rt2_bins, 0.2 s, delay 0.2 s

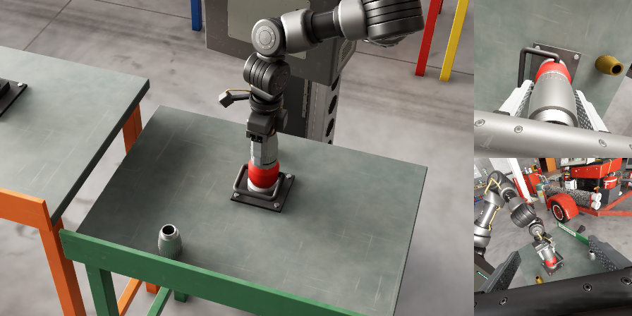R 402 -164 467, 34 88 -32, 93 -36 -1, 110. L 424 137 128, 0 0 -100, -99 -13 0, 68. Camera 1477 622 1229, -63 -33 -70, -46 89 0

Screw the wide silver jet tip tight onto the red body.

0 128 128 128 128 128 128 0 128 128 128 128 128 221 98
